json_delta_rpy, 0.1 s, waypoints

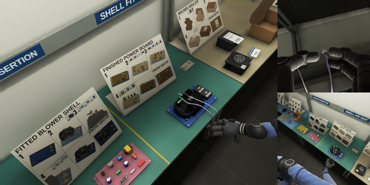R 445 -624 716, 80 -16 -58, 40 86 31, 19, tips 0 -22 159, 15 20 160, -15 20 160. Base. Camera 481 75 1804, 32 -54 -78, -90 -43 -7

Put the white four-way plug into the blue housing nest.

{"arm": {"position": {"x": 1.8, "y": 0.9, "z": 0.0}, "rotation": {"roll": -0.8, "pitch": 1.9, "yaw": -1.0}, "thumb": {"thumb_x": 0.0, "thumb_y": -1.1, "thumb_z": 0.3}, "index": {"index_x": 0.0, "index_y": -0.1, "index_z": 0.1}, "middle": {"middle_x": 0.0, "middle_y": 0.1, "middle_z": -0.1}}, "base": {"forward": -0.3, "left": 0.0, "turn_left": 0.0}}
